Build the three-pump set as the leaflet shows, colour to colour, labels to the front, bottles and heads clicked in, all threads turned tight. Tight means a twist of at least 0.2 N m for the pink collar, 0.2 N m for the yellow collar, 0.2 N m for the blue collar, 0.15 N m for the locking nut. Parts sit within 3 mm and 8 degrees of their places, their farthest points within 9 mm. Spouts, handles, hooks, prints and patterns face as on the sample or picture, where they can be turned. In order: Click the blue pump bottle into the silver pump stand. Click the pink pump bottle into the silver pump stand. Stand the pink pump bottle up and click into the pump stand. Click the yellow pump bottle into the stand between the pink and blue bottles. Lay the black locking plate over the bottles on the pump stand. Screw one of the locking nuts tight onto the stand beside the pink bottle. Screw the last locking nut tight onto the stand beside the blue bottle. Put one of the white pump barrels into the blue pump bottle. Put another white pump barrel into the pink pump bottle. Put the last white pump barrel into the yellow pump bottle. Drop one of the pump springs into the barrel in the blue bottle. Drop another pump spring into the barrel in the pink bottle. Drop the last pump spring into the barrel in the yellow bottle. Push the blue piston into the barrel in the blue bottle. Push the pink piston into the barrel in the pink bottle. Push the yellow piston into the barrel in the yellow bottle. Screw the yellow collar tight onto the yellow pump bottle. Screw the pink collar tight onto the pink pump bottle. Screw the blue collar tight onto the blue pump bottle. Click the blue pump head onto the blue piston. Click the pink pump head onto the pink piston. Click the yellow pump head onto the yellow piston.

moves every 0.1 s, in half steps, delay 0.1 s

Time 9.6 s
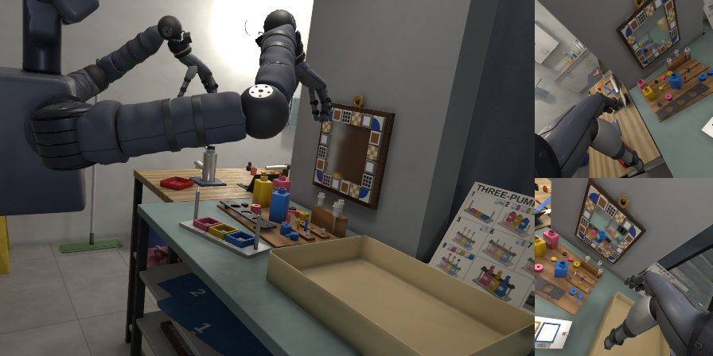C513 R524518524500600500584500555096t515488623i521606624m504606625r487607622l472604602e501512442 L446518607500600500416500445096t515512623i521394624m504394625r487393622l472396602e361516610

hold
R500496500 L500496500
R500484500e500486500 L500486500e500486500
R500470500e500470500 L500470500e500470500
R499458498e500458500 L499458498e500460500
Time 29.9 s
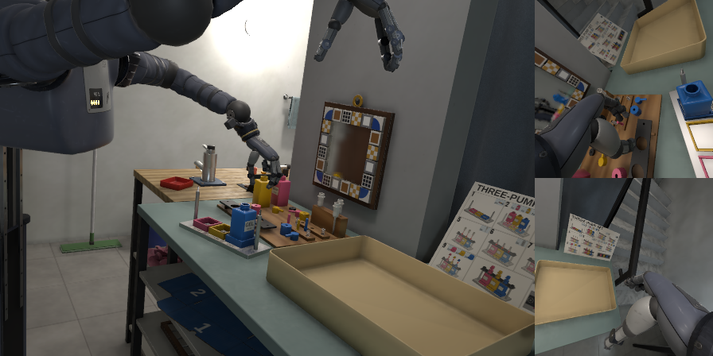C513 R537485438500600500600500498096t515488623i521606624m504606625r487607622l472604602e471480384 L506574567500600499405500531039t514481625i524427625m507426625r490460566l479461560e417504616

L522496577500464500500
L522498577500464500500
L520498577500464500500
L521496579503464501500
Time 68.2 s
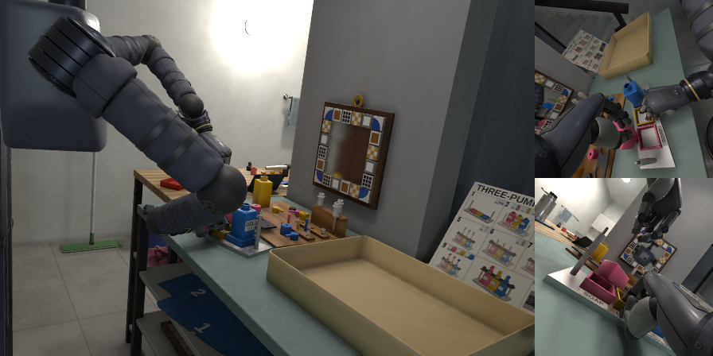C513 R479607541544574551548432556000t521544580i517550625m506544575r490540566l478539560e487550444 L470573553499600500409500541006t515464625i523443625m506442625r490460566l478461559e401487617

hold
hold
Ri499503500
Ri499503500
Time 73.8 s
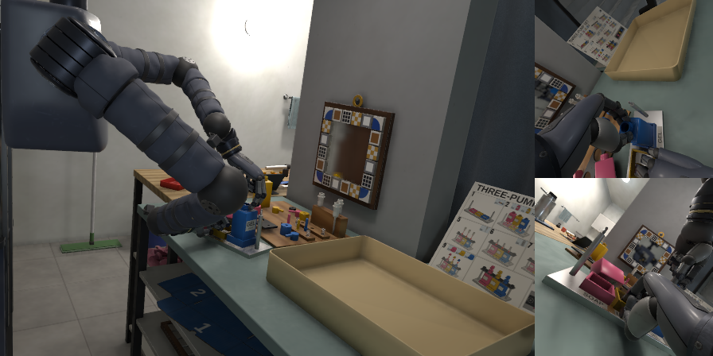C513 R479607541544574552548432556000t521544580i517550625m506544575r490540566l478539560e487550444 L497581531500600500401500512016t514468624i523438625m506436625r491459557l479460552e435501600

L500478500
Lt505465484r500499499l500499499
hold
L496500500501498502500
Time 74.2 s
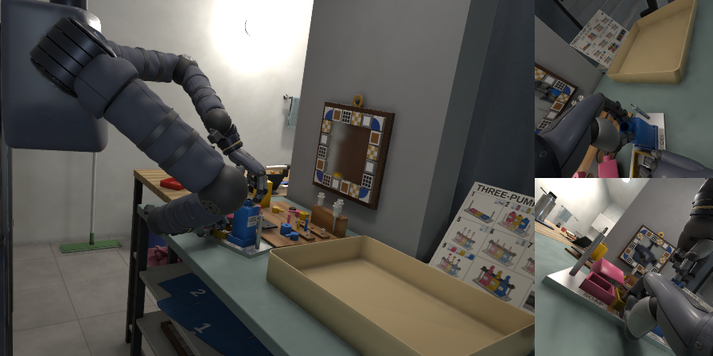C513 R479607541544574551548432556000t521544580i517550625m506544575r490540566l478539560e487550444 L497578531501600499401501512016t514468624i523438625m506436625r490458556l478458551e435499600

hold
hold
hold
L497502499
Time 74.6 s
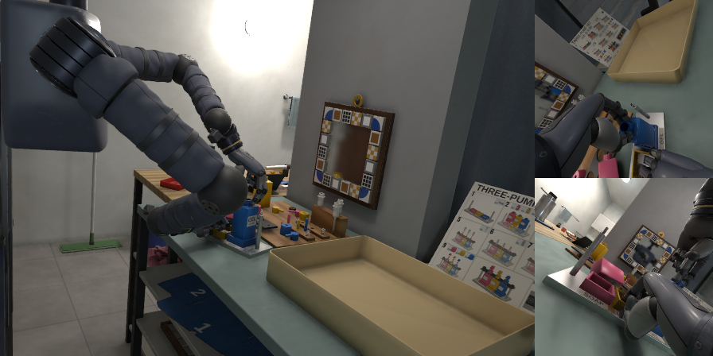C513 R479607541544574552548432556000t521544580i517551625m506544575r490540566l478539560e487550444 L497578531500600500401500511016t514468624i523438625m506436625r490458556l478458551e435499600

L497502499
L497502499
hold
hold
hold
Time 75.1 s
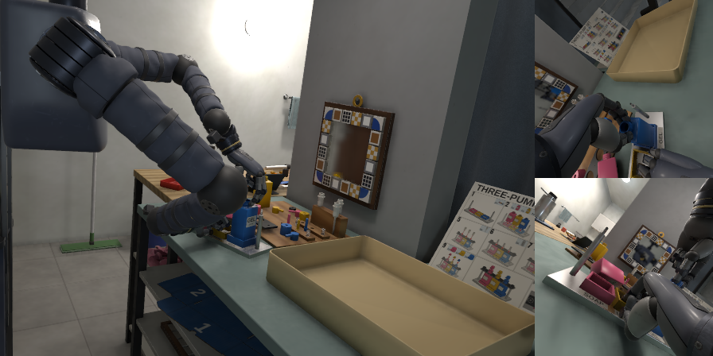C513 R479607541544574552548432556000t521544580i517551625m506544575r490540566l478539560e487550444 L497579531500600500401500512016t514468624i523438625m506436625r490458556l478458551e435500600

L500492500
L500484500
L500482500
R500500500 L500482500
R500492500 L500480500
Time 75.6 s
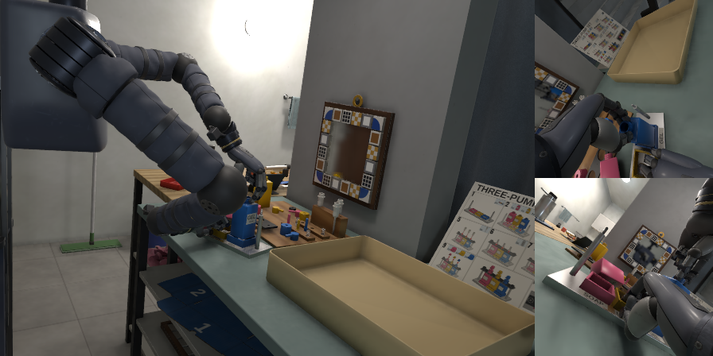C513 R479607541544574552548432556000t521544580i517551625m506544575r490540566l478539560e487550444 L496576531500600500401500512016t514468624i523438625m506436625r490458556l478458551e434498600

R500482500 L501482502
R499468498i500501500 L500490500
R497454495i500501500e515480494
R483442480i500501500e518476486
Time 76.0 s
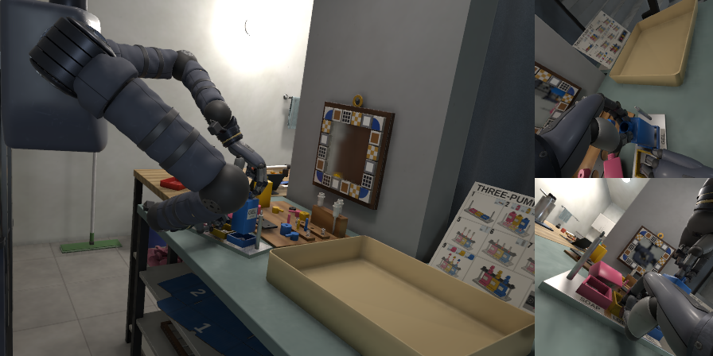C513 R479604541544574551548433556000t521544580i517548624m506544575r490540566l478539560e488549443 L496573531500600500401500511016t514468624i523438625m506436625r490458556l478458551e434496600

R466436461i500501500e516480474
R454452438i500501500e507494462
R452472421i500501500e502502452
R470482408i500501500e504496435
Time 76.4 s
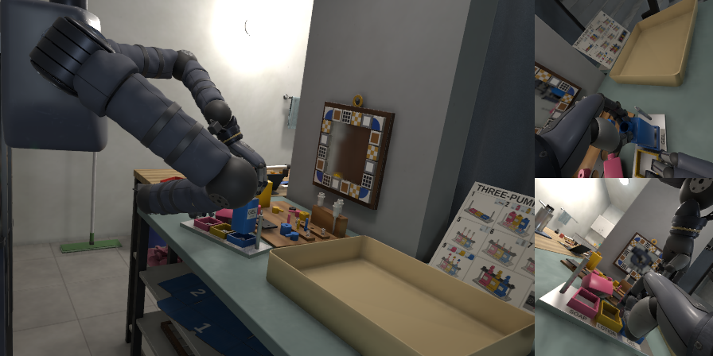C513 R473592533544574551548433556000t521544580i518546624m506544575r490540566l478539560e491545438 L497573531500600500401500512016t514468624i523438625m506436625r490458556l478458551e434496600

R495480401i500501500e503488406 L500498500
R521480401498502501500i499503501e499478386
R536480405499506503500e490470377
R545478409498508505500i500502501e483460376
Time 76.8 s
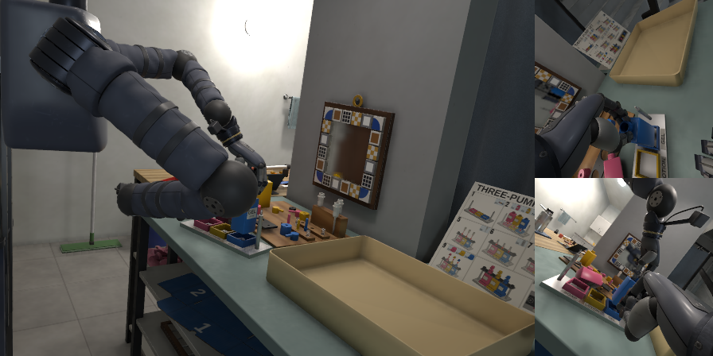C513 R470588515544574551548433556000t521543580i518545623m506544575r490540566l478539560e491543419 L496573531500600500401500512016t514468624i523438625m506436625r490458556l478458551e434496600

R546478411497512506500i500502501e484448387
R546478411495514507500e471446393
R548478411495514507500e459442391
R552476414495514507500
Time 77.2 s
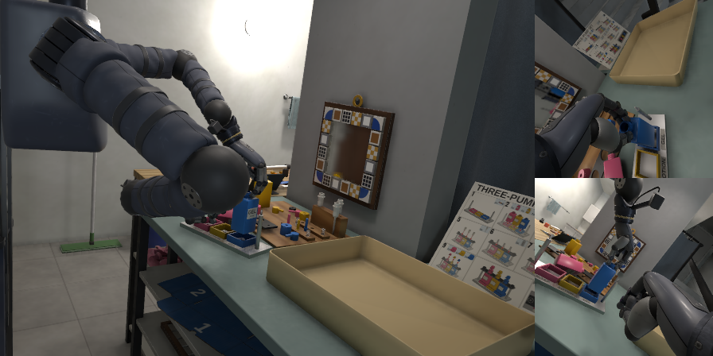C513 R481583492544577545556437553000t521544580i518547624m506544575r490540566l478539560e487532394 L497573531500600500401500512016t514468624i523438625m506436625r490458556l478458551e434496600

R557470418494514505500
R562464425494514505500
R569460433495514507500
R573458441495514507500
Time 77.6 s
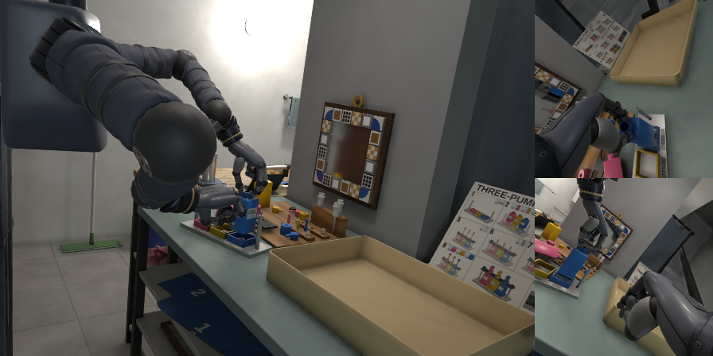C513 R493576474545581537565442550000t521544580i518547624m506544575r490540566l478539560e476517373 L496573531500600500401500512016t514468624i523438625m506436625r490458556l478458551e434496600

R576454447495514507500
R577452448495514507500
R579452448495514507500
R580452449495514507500
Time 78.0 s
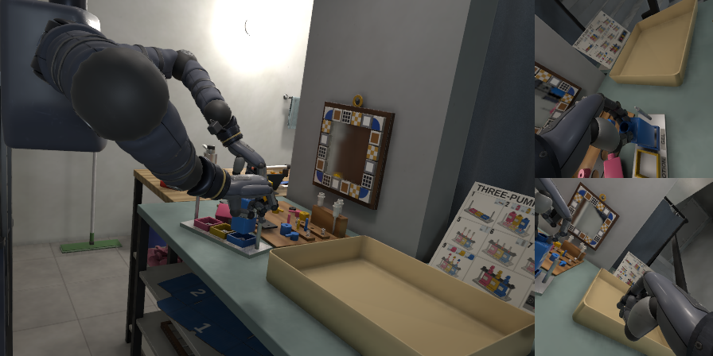C513 R509567461543585529573448545000t521544580i518547624m506544575r490540566l478539560e464506363 L496573531500600500401500512016t514468624i523438625m506436625r490458556l478458551e434496600

R578452450495514507500
R578452450495516507500
R579452448494514505500
R575454449496512505500
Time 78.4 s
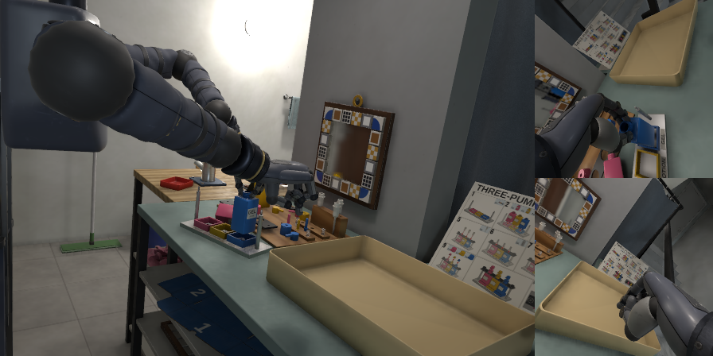C513 R526557450541589521580454538000t521544580i518547624m506544575r490540566l478539560e457502359 L496573531500600500401500512016t514468624i523438625m506436625r490458556l478458551e434496600

R570458452497508504500
R555468462499506503500
R539476475
R519488488
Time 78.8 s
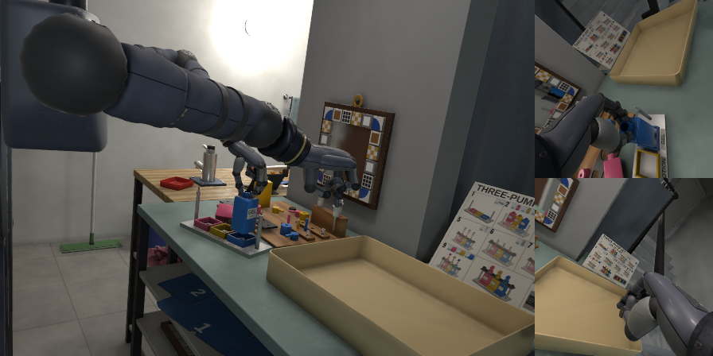C513 R540548440540590517583457534000t521544580i518547624m506544575r490540566l478539560e455501358 L496573531500600500401500512016t514468624i523438625m506436625r490458556l478458551e434496600

hold
hold
hold
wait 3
L501498502
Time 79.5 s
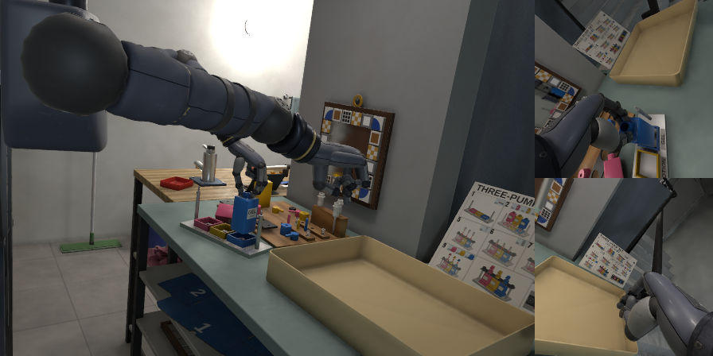C513 R543546438540590517584457533000t521544580i518547624m506544575r490540566l478539560e456501358 L497573531500600500401500512016t514468624i523438625m506436625r490458556l478458551e434496600

hold
hold
hold
L500498500500530500500
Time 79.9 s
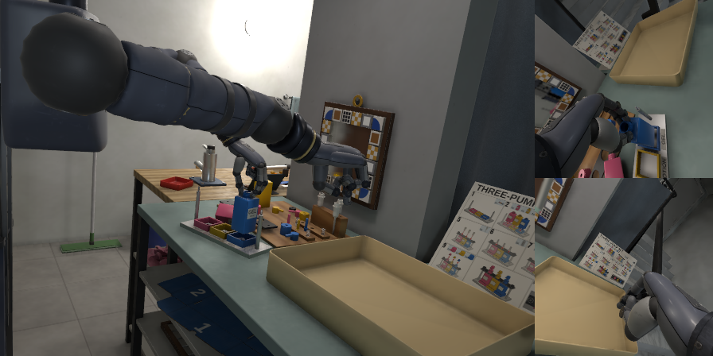C513 R543546438540590517584457533000t521544580i518547624m506544575r490540566l478539560e456501358 L497573531500600500401500512016t514468624i523438625m506436625r490458556l478458551e434496600

L500500500500558500500e488468506
L498500501500568500500
L497500499500568500500
L500498500500560500500
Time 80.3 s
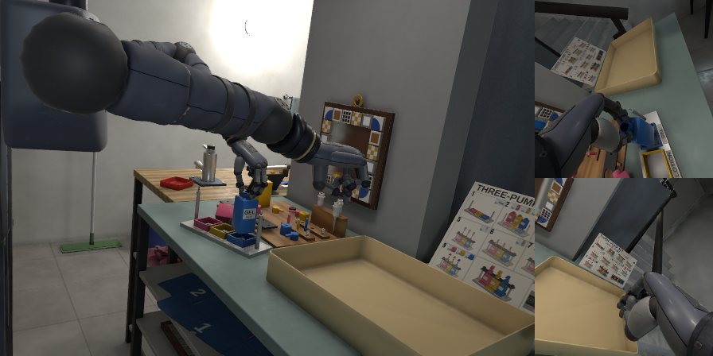C513 R543546438540590517584457533000t521544580i518547624m506544575r490540566l478539560e456501358 L496573531499600500413499550015t514468624i523438625m506436625r490458556l478458551e432490601

L504496500500550500500e503482494
L502498499500544500500e495536512
L497500499500550500500e484582526
L497500504498560501500
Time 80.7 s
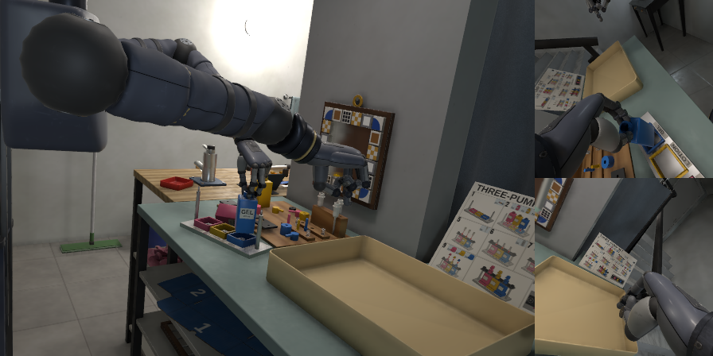C513 R544546438539590517584457533000t521544580i518547624m506544575r490540566l478539560e456501358 L497573531500600501434499575015t514468624i523438625m506436625r490458556l478458551e433488600

L499500503498566501500
L499500498499570498500t504466484r500499500
L500500496499570498500
L501500497500570500500e534524466
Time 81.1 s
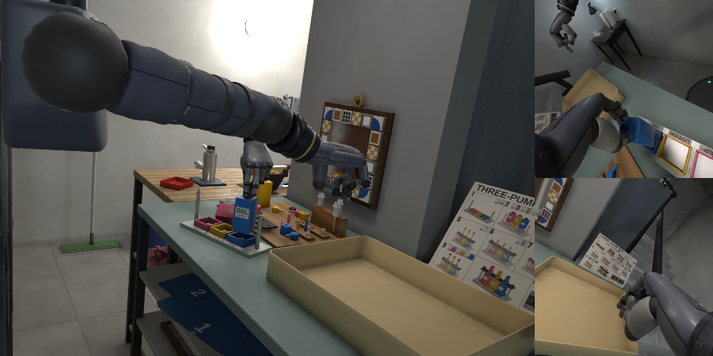C513 R543546438540590517584457533000t521544580i518547624m506544575r490540566l478539560e456501358 L497573532500600500482500598015t514468624i523438625m506436625r490457556l478458551e433504601

L500498500500552500500
L498498501500524500500
L498500501500506500500
hold
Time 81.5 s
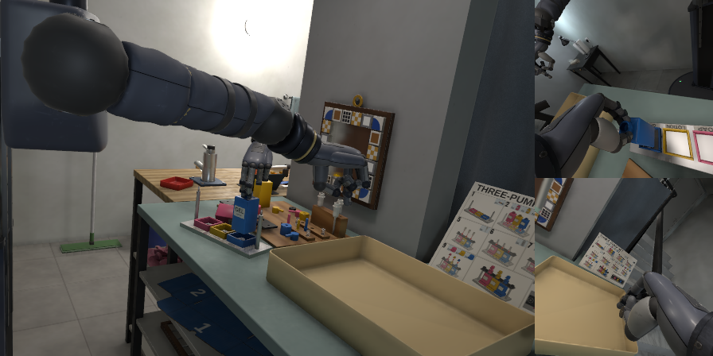C513 R544546438539590517584457533000t521544580i518547624m506544575r490540566l478539560e456501358 L497573531500600500512500599015t514468624i523438625m506436625r490457556l478458551e438507596

hold
L499502503
L500506504
L498510505
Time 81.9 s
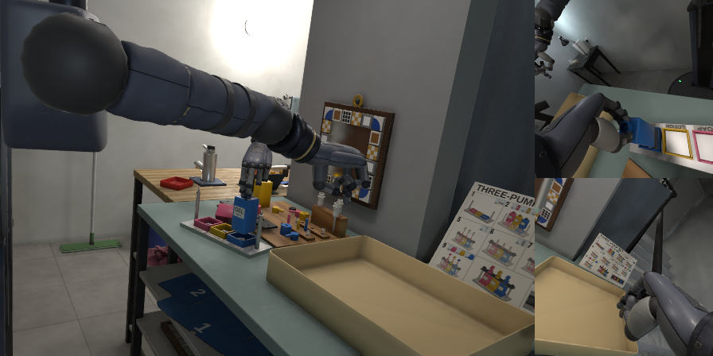C513 R543546438539590517584457533000t521544580i518547624m506544575r490540566l478539560e456501358 L497573531500600500512500599015t514468624i523438625m506436625r490457556l478458551e438507596

L499510507498498501500
L500508504
L499502503
hold
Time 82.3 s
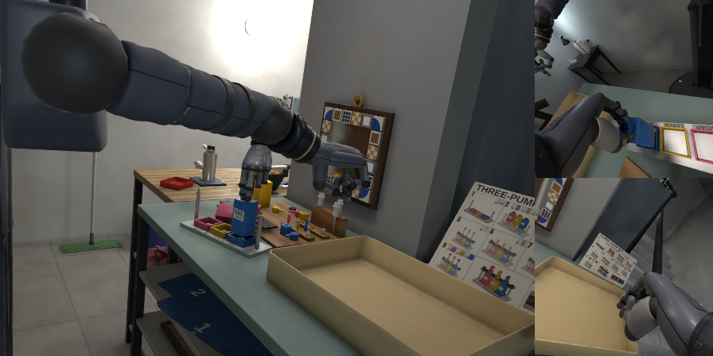C513 R543546438540590517584457533000t521544580i518547624m506544575r490540566l478539560e456501358 L497575532499600499511501599015t514468624i523438625m506436625r490457556l478458551e438509596

hold
L500502500499500498500
L498514501
L498528501497500499500
L499528503497500499500
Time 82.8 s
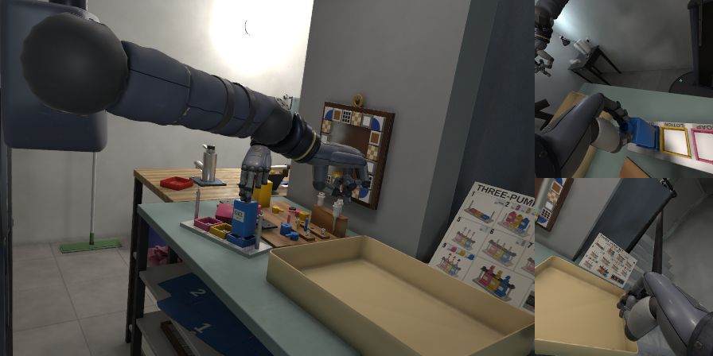C513 R543546438540590517584457533000t521544580i518547624m506544575r490540566l478539560e456501358 L496576532500600499511501599015t514468624i523438625m506436625r490457556l478458551e437510596

L501522502
L500518500
L499516498
L497518499
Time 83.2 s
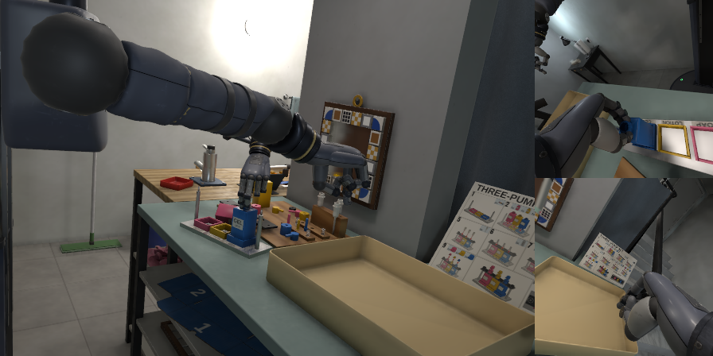C513 R543546438539590517584457533000t521544580i518547624m506544575r490540566l478539560e456501358 L497581533500600497511503599015t514467624i523438625m506436625r490457556l478458551e437513596

L498526501e503506496
L498532501
R505502502 L498538501
L498538501
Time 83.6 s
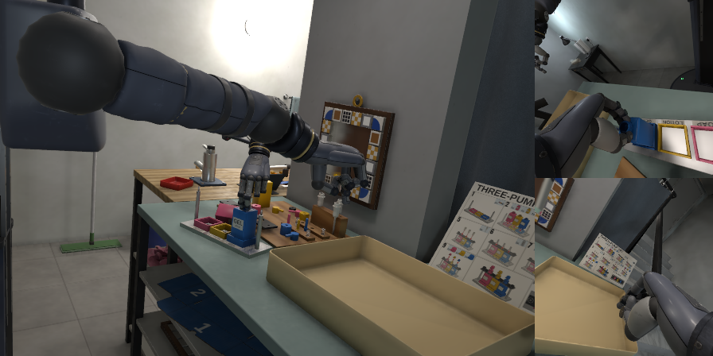C513 R543546438540590517584457533000t521544580i518547624m506544575r490540566l478539560e456501358 L497581533501600498511502599015t514467624i523438625m506436625r490457556l478458551e438513595

hold
hold
L496540502
L496542502
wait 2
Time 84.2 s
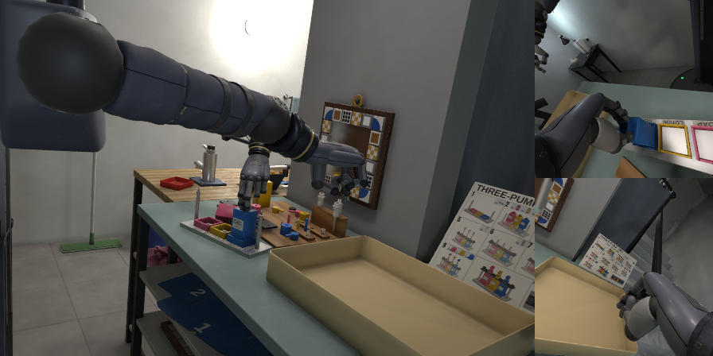C513 R543546438540590517584457533000t521544580i518547624m506544575r490540566l478539560e456501358 L497582532502600498511501599015t514467624i523437625m506436625r490457556l478458551e438513595

L499534503
L499526503
L498516501
L496508502
L496500502
